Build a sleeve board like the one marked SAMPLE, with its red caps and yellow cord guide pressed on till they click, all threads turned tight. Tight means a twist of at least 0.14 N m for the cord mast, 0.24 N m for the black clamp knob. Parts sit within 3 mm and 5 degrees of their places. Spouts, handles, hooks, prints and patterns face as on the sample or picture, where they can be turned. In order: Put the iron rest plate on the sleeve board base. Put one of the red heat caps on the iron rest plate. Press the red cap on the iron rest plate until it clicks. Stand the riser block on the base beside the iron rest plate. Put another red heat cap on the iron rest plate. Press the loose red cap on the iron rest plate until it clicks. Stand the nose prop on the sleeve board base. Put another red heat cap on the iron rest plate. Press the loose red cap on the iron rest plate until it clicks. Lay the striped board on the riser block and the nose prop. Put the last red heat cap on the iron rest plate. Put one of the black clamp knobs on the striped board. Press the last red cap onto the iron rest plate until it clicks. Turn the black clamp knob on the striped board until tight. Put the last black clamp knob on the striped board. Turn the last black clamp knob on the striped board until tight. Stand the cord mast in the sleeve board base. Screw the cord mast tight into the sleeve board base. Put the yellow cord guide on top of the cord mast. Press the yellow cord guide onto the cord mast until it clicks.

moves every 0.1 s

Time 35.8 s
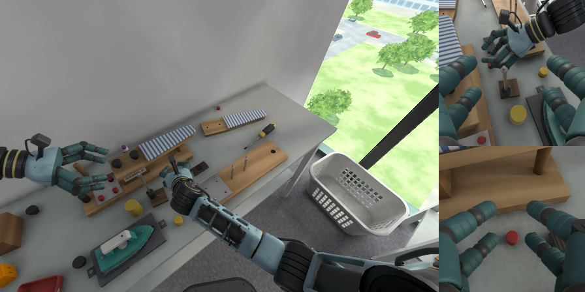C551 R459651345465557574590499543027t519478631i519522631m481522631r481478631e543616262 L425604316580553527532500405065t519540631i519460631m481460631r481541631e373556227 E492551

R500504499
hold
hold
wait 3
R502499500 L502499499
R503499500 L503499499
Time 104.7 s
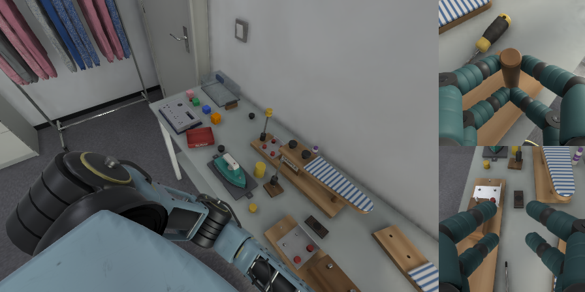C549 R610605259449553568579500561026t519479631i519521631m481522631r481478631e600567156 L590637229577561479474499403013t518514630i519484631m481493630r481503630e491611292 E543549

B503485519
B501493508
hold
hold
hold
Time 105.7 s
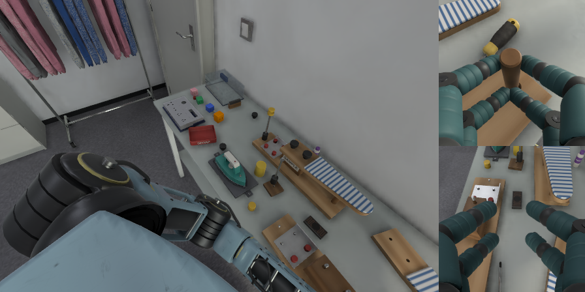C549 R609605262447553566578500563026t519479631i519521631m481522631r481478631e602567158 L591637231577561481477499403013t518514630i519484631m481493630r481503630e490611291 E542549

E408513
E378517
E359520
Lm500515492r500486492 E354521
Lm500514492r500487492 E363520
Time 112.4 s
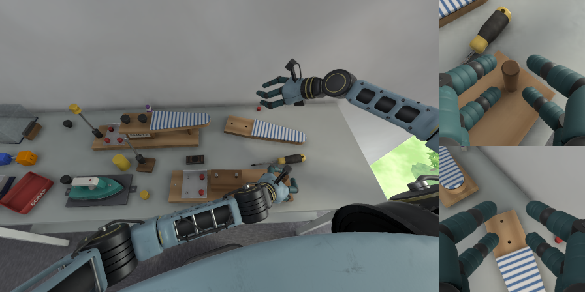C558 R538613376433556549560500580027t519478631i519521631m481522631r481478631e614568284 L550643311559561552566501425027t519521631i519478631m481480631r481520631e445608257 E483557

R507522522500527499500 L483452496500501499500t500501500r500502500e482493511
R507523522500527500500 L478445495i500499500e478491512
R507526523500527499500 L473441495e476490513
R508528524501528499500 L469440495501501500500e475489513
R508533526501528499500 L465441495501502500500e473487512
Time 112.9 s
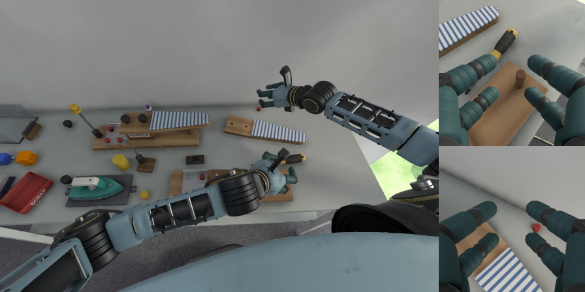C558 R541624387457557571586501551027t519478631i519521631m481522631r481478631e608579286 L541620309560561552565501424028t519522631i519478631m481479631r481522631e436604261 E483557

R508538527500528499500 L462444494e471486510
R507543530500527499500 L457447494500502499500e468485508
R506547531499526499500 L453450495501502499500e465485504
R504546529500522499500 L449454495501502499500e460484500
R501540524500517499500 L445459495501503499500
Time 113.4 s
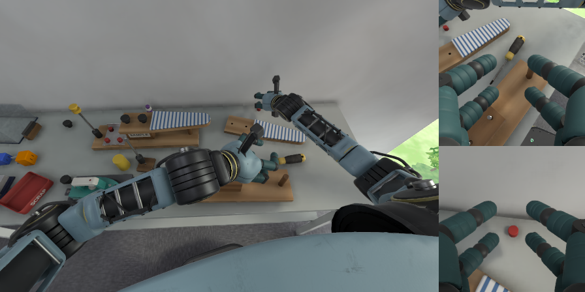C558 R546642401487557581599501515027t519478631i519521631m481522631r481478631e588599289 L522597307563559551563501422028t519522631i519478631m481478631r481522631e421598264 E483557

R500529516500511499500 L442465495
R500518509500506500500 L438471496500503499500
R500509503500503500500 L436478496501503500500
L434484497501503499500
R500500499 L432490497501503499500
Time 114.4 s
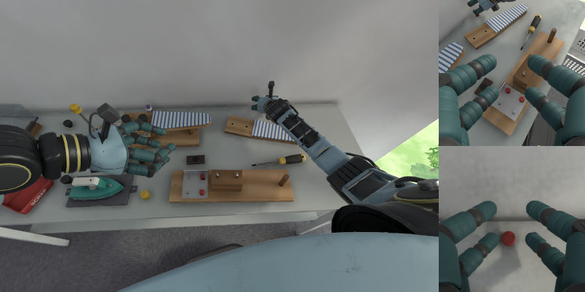C558 R546651406495557582600500505027t519478631i519521631m481522631r481478631e578603292 L470585305569557546555500417028t519522631i519478631m481478631r481522631e380578226 E483557

L432516500501503499500
L433518500501503499500
L433521501501503499500e494463471
L434522500501503499500
L434523500501503499500
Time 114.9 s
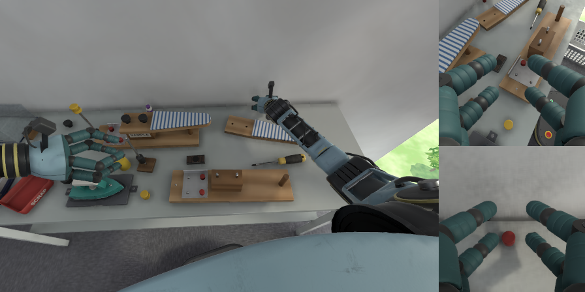C558 R546650406495557582600500505027t519478631i519521631m481522631r481478631e578603292 L438593305572555542550500413028t519522631i519478631m481478631r481522631e376561208 E483557

L436523499500503499500
L442520499500502499500
L452516498500502499500
L466510498
L479506498500501500500
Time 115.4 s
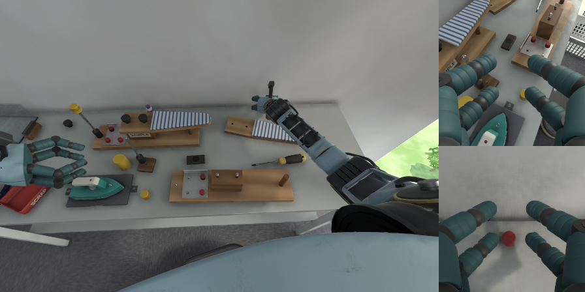C558 R546650406496557582600500505027t519478631i519521631m481522631r481478631e578603292 L415601305575553539546500411028t519522631i519478631m481478631r481522631e376560207 E483557

L489503499
hold
hold
hold
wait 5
R499503502 L502499499
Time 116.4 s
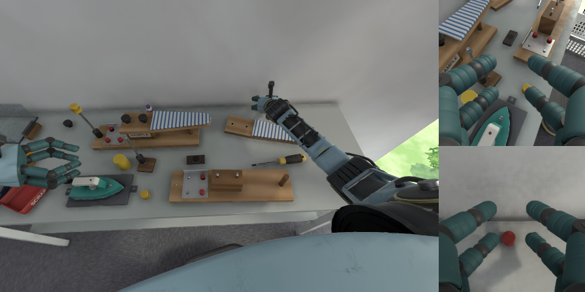C558 R546650406496557582600500505027t519478631i519521631m481522631r481478631e578603292 L412602305575553539546500411028t519522631i519478631m481478631r481522631e376562207 E483557

R498506505
R497512507
R497516506
R499516503
R500512501t500504501i500496501m500495500r500505500
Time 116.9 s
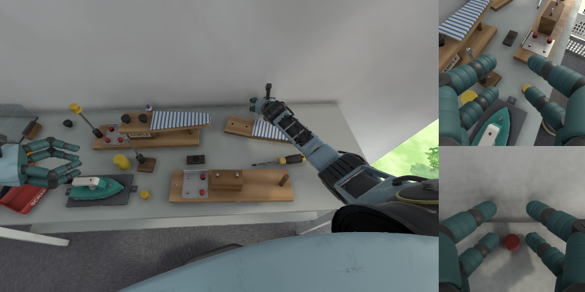C558 R545655409496558582600500505027t519478631i519521631m481522631r481478631e573603294 L413602305575553539546500411028t519522631i519478631m481478631r481522631e376562207 E483557

R501507499
R500504499t500505500i500496500m500495500r500505500
Rt500506500i500494500m500495500r500505500
Rt500506500i500494500m500495500r500505500
Rt500505500m500495500r500505500
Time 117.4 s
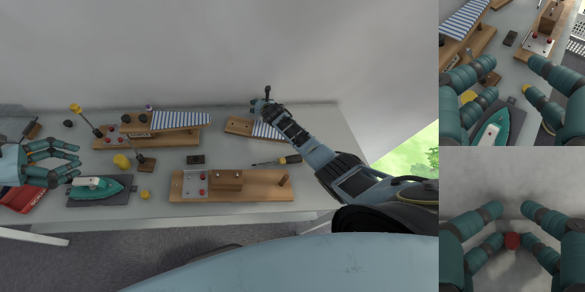C558 R545658409496557582600500505013t519486631i519515631m481516631r481484631e572603295 L413602305575553539546500411028t519522631i519478631m481478631r481522631e376562207 E483557

R501500499t500506500i500495500m500499500r500501500
Rt500506500i500494500
Rt500506500i500494500m500500499r500500499
Rt500505500i500494500
R501497499t500502499i500498499m500495499r500505499
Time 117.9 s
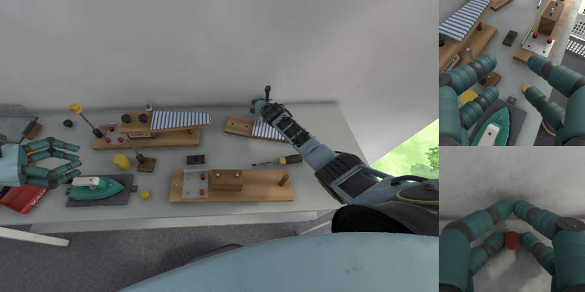C558 R545658409496557582600500505000t519493632i519508631m481516632r481484632e572603295 L413602305575553539546500411028t519522631i519478631m481478631r481522631e376562207 E483557

R501494498t500504497i500494496m500490497r500510497
R500488494t500503498i500495497m500491498r500508498
R498484488500499500500t500502499i500496498m500493498r500507498
R494480476500497500500
R490477464500496500500t500502499e528504475
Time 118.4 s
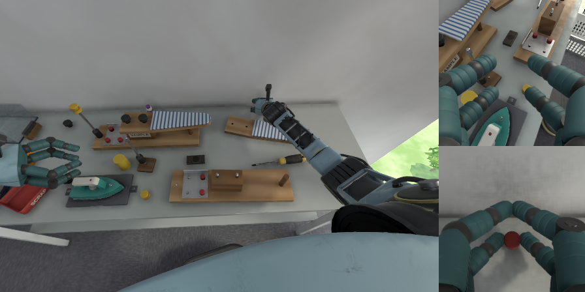C558 R545654406495558582600500506000t519494631i519507631m481515632r481485631e576604291 L413602305575553539546500411028t519522631i519478631m481478631r481522631e376562207 E483557

R484475454500494500500e531503470
R479473448500493500500e530502470
R473474446500492500500e525501471
R469476446500491500500e520500474
R465478448500490500500e515500478
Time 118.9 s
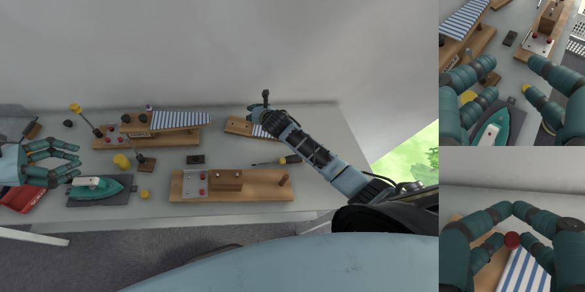C558 R535642384487558581599500516000t519494631i519507631m481515632r481485632e588605278 L412602305575553539546500411028t519522631i519478631m481478631r481522631e376562208 E483557

R462481449500490501500e510501481 L500500499
R460483450500489501500e506502484
R458485451500489500500e502503486
R456487452500488500500e498505489
R454489453500487500500e494506491
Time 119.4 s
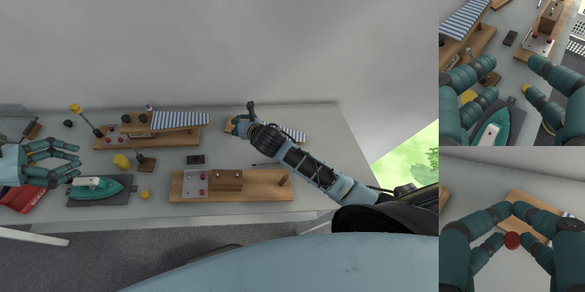C558 R517635362475557578595500531000t519494631i519507631m481515632r481485632e591606271 L412602305575553539546500411028t519522631i519478631m481478631r481522631e376562208 E483557

R452492454500487501500e491508492
R452494455500487501500e487509493
R451496455500486501500e485510494
R451498455500486500500e483509495
R452501455500485500500e482509495
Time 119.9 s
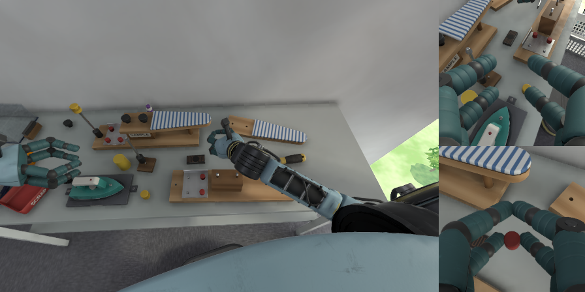C558 R496632342460557571587500549000t519494631i519507631m481515632r481485632e586610268 L412602305575553539546500411028t519522631i519478631m481478631r481522631e376562208 E483557

R452504455500485500500e482509495
R454509454499485501500e483509494
R457513452499484501500e485507493
R464519451499484501500e491505491
R471524450500484500500i500497499e496503489
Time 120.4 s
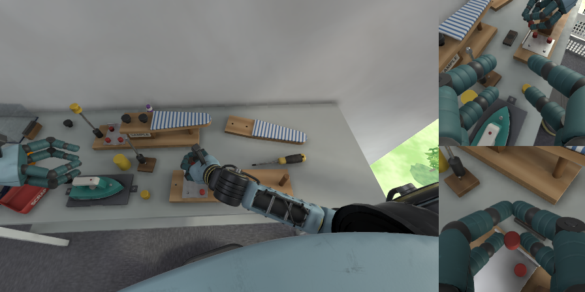C558 R476636322445558560574500567000t519494631i519507631m481515632r481485632e579614264 L412602305575553539546500411028t519522631i519478631m481478631r481522631e377562208 E483557

R483526455500487500500e503500489
R494526462500489500500t500501499
R502520474499493501500
R505514484499496501500i500497498
Rt500502500
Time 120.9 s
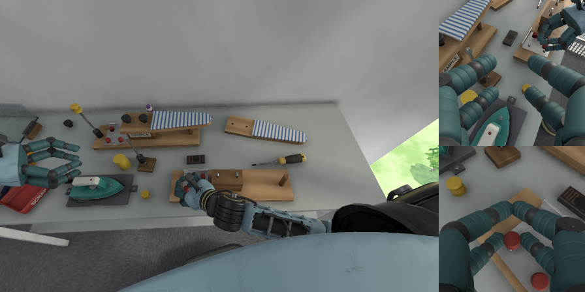C558 R471646307437557552563500577000t519494630i519507631m481515632r481485632e581614260 L412602305575553539546500411028t519522631i519478631m481478631r481522631e377562208 E483557

R503503497500499500500
Ri500497499
Rt500502499
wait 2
R500502500
R499505501
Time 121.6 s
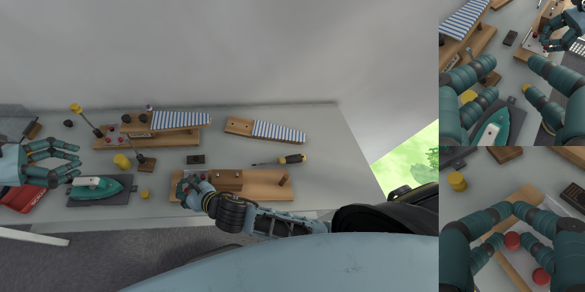C558 R472647306436557551563500578000t519494631i519507630m481515632r481485632e582613260 L412602305575553539546500411028t519522631i519478631m481478631r481522631e377562208 E483557

R499507501
R500508500
R501507499
R501506499
R501504499
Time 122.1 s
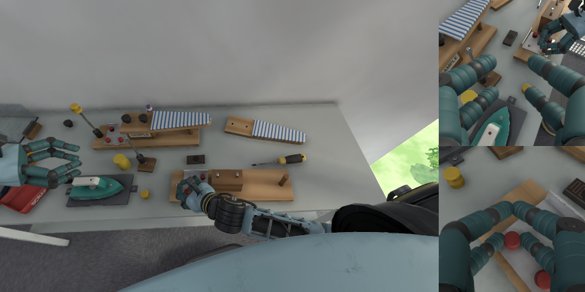C558 R471651306436557551563500578000t519494630i519507630m481515632r481485632e581614259 L412602305575553539546500411028t519522631i519478631m481478631r481522631e377562208 E483557

Rr500506498
R501499500t500498500i500500499m500496498r500504498
R502495500t500491500i500507500m500501499r500499499
R502491500t500487501i500512501m500504500r500496500
R502489499i500511501m500504500r500496500
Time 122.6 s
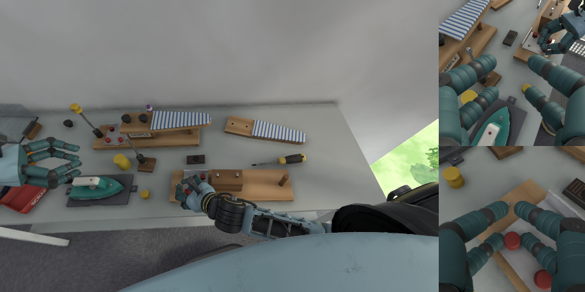C558 R472650307436558551563500578004t519489631i519510630m481516631r481484631e581614259 L412602305575553539546500411028t519522631i519478631m481478631r481522631e377562208 E483557

R502491499r500496500
Rt500505500i500495500m500495500r500505500
Rt500506500i500495500
R501500499t500506500i500495500r500505500
Rt500506500i500495500m500494500r500506500
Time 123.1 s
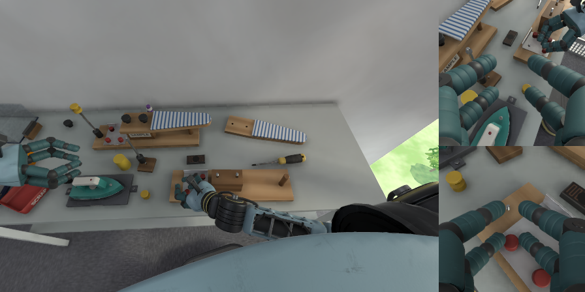C558 R472648306436558551563500578011t519487631i519514631m481514631r481486631e581613259 L412602305575553539546500411028t519522631i519478631m481478631r481522631e377562208 E483557

Rt500506500i500495500m500494500r500506500
Rt500506500i500495500m500494500
R501500500t500506500i500495500m500494500r500506500
R501502500i500495500m500495500r500506500
R501505500t500503498i500496498m500495498r500504498
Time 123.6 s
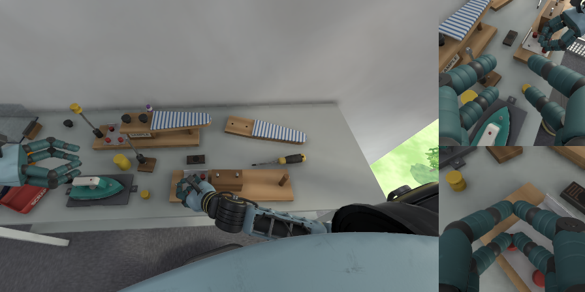C558 R472648307436557551563500578000t519494632i519508632m481507632r481492632e581613259 L412602305575553539546500411028t519522631i519478631m481478631r481522631e377562208 E483557

R501508499t500505497i500493497m500493497r500507497
R501510499t500505498i500493497m500493497
R501512499
R502514500
hold
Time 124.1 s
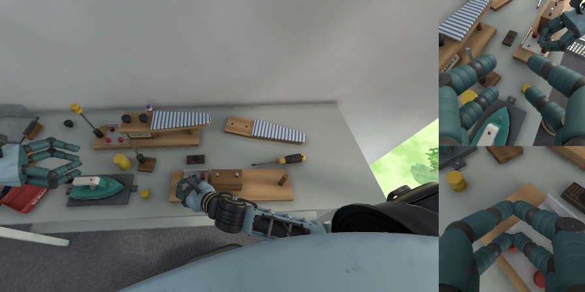C558 R471649307436556552563500578000t519495631i519508631m481507631r481493631e581614259 L412602305575553539546500411028t519522631i519478631m481478631r481522631e376563209 E483557

R502513500t500504498
Ri500494498
hold
Rt500503498
Ri500494497
R501511500
R501510500
R501507500i500495498
R502503500e501500504
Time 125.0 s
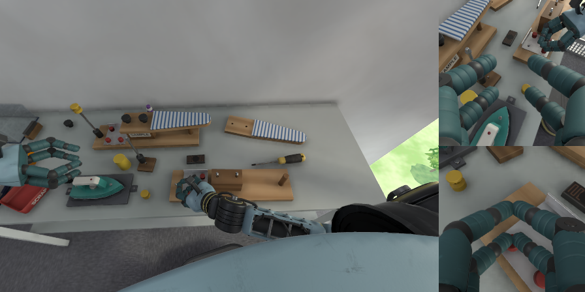C558 R471649307436557552563500578000t519495631i519507631m481507631r481493631e581614259 L412602305575553539546500411028t519522631i519478631m481478631r481522631e376563209 E483557

R502499500t500503499i500496498
R501494501 L501499500
R500488503499500499500
R499483507499499498500t500502499i500497498m500494498r500506498
R501481513499499496500t500488503i500510502m500508502r500492502
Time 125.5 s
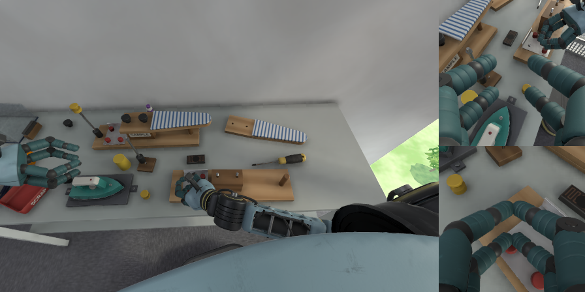C558 R471645307437559551563500578000t519495631i519508631m481506631r481493631e581613261 L412602305575553539546500411028t519522631i519478631m481478631r481522631e376562208 E483557

R502479520498498494500t500464504i500535504m500535504r500466504
R507479526497498491500t500450502i500552501m500552501r500449501
R512480529496497490500t500455497i500546498m500547498r500453498
R518484531496497489500e502489536
R522487531496496489500i500512496e505486536
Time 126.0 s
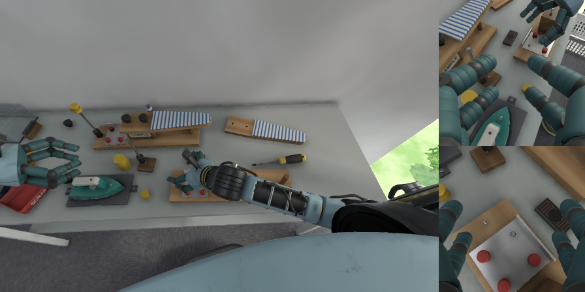C558 R474638317442567547560496580093t519445633i519554633m481552634r481448634e580612274 L412602305575553539546500411028t519522631i519478631m481478631r481522631e377562208 E483557

R525490531496496489500r500495498e507484533
R527493531495496489500
R528495530495497490500
R528497529495497490500t500501500i500499500
R529499528495497490500
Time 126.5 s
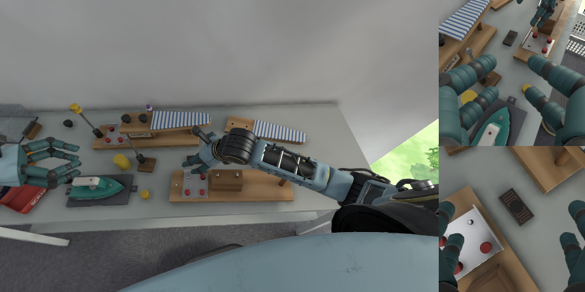C558 R486635331453580538554492584106t519439631i519561631m481560631r481440631e583605285 L412602305575553539546500411028t519522631i519478631m481478631r481522631e376562207 E483557

R530500528496496490500
R530501528496496490500
R530502527496496490500
R531504527495496491500
R531505526495496491500
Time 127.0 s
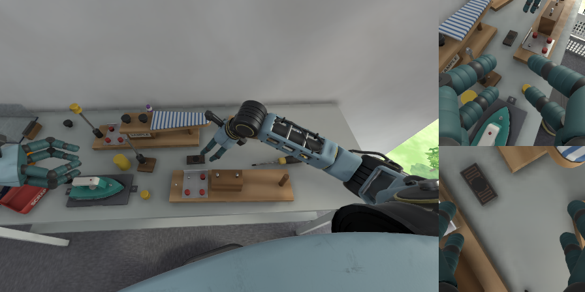C558 R497636342462587531548490587104t519440631i519560631m481560631r481440631e586599292 L412602305575553539546500411028t519522631i519478631m481478631r481522631e376562207 E483557

R531506526495496491500
R531506525495496491500
R531506525495496491500
R531507524495496491500
R531509524495496491500e498489513
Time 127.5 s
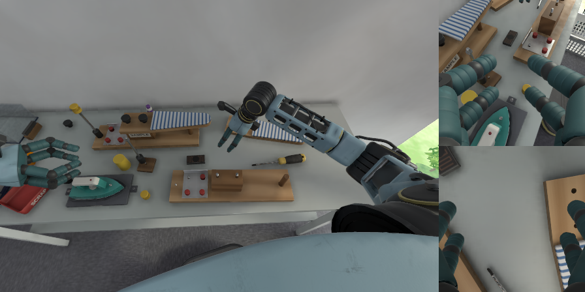C558 R511639354473594521541491591104t519440631i519560631m481560631r481440631e587594297 L412602305575553539546500411028t519522631i519478631m481478631r481522631e376562207 E483557

R530509524495496492500
R530510524495496492500
R530510524495496492500
R530512523495496491500
R530513522495496491500
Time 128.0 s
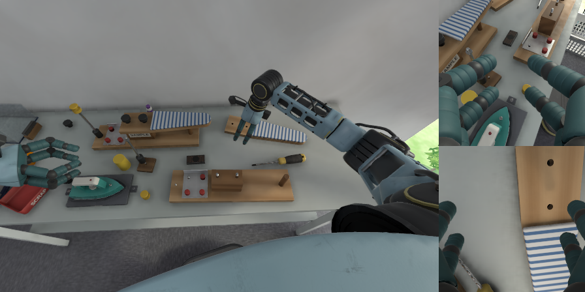C558 R525644366485598511533495594104t519440631i519560631m481560631r481440631e585590302 L412602305575553539546500411028t519522631i519478631m481478631r481522631e376562207 E483557

R529514522495496492500
R527514521495496492500
R523514519495496493500
R519514515496497494500
R514511511497498495500
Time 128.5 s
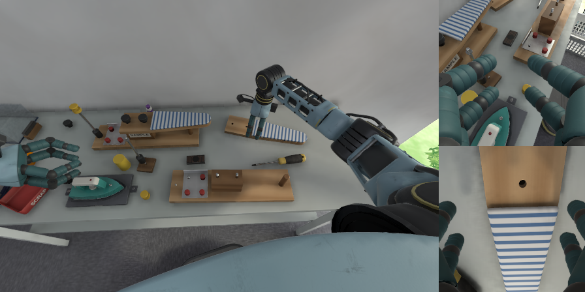C558 R535650374495600503527499596104t519440631i519560631m481560631r481440631e578588308 L412602305575553539546500411028t519522631i519478631m481478631r481522631e376561207 E483557

R510509507
R506506504499499498500
R505504503
R503502501500499499500
hold
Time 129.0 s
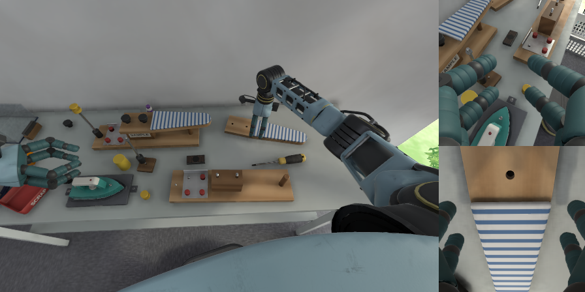C558 R539653377499600500526501597104t519440631i519560631m481560631r481440631e574587309 L412602305575553539546500411028t519522631i519478631m481478631r481522631e376561207 E483557

hold
hold
R500503499
R500508499
R500514499
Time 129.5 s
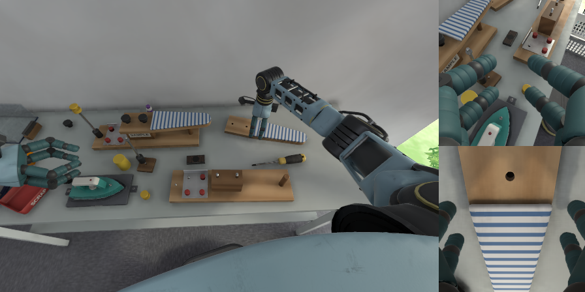C558 R539655377500600500525500597104t519440631i519560631m481560631r481440631e574587309 L412602305575553539546500411028t519522631i519478631m481478631r481522631e376562207 E483557

R500517498
R501516498
R501512498t500505500i500494500m500496500r500505500
R501507499
R501504499t500505500i500494500m500496500r500505500
